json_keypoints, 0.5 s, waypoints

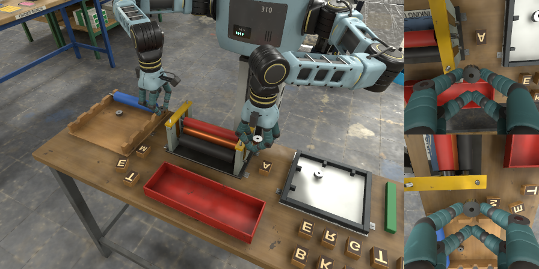R 500 -164 977, 0 0 -100, 100 -1 0, 19, tips 19 -17 131, 19 18 131, -19 6 127, -19 -5 127. L 522 160 983, 0 0 -100, 6 100 0, 19, tips 19 18 131, 19 -18 131, -19 -5 127, -19 6 127. Base. Camera 1025 273 1469, -65 -35 -67, -46 89 -1
{"right": {"points": [499.4, -163.7, 1096.6, 480.2, -163.9, 976.6, 519.1, -164.1, 976.7], "thumb": [19.2, -17.4, 130.6], "index": [18.6, 17.7, 131.1], "middle": [-18.6, 6.0, 126.7], "ring": [-18.6, -5.1, 126.6]}, "left": {"points": [522.5, 160.2, 1103.1, 523.6, 179.6, 983.0, 521.1, 140.3, 983.1], "thumb": [18.7, 17.5, 130.7], "index": [18.6, -18.1, 131.1], "middle": [-18.6, -5.0, 126.6], "ring": [-18.6, 6.2, 127.0]}, "base": [0.0, 0.0, 0.000]}

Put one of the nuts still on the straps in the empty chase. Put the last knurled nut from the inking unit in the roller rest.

{"right": {"points": [456.9, -239.9, 1064.3, 451.7, -227.9, 944.4, 460.4, -251.5, 944.3], "thumb": [19.0, -0.7, 123.8], "index": [18.6, -8.2, 119.1], "middle": [-18.6, -4.7, 120.6], "ring": [-18.6, 6.0, 120.3]}, "left": {"points": [510.1, 265.4, 1056.9, 518.1, 275.0, 936.9, 501.7, 256.7, 936.9], "thumb": [18.6, 1.2, 124.2], "index": [18.6, 6.6, 119.9], "middle": [-18.6, 6.6, 120.1], "ring": [-18.6, -4.3, 120.9]}, "base": [0.1, -0.2, 0.000]}
